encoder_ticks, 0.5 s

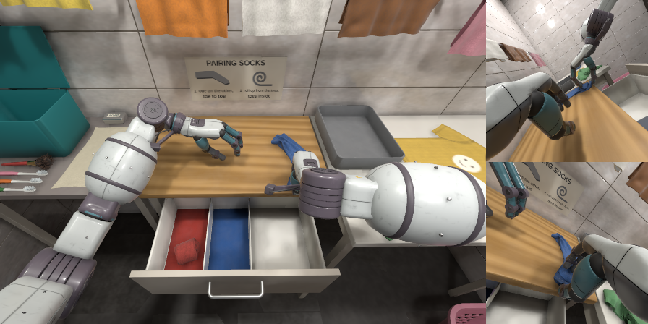R joints 86 54 -87 133 11 -89 94, 615 -166 872, 24 -5 -97, 95 -21 25, 41, tips 21 27 153, 30 88 155, 6 89 155. L joints 58 24 -22 91 94 -80 -61, 708 47 899, 0 -50 -87, 0 87 -50, 36, tips 21 -30 153, 30 -86 154, 6 -86 154. Torso joints 454. Base. Head 0 48. Camera 208 0 1409, 67 0 -74, 0 -100 0
3026,2663,1053,3564,2175,1034,3121,41,21,27,153,30,88,155,6,89,155,2702,2323,1800,3080,3118,1139,1351,36,21,-30,153,30,-86,154,6,-86,154,454,0,0,2048,2048,2593

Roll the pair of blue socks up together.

3054,2651,1115,3501,2422,1043,3069,44,21,27,153,30,90,155,6,90,155,2702,2323,1801,3080,3119,1139,1351,36,21,-29,153,30,-86,154,6,-86,155,454,0,0,2048,2048,2592
